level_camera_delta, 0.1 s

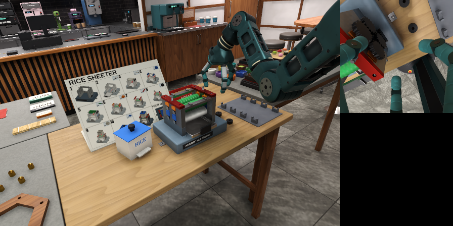R 181 320 786, 0 100 0, 88 0 -47, 83, tips 0 -56 153, 40 23 152, -41 24 153. Base. Camera 1311, -3 48 87, 100 7 0

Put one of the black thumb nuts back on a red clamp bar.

R531544502500499500481t500508500i490494500m510494500 B500500500
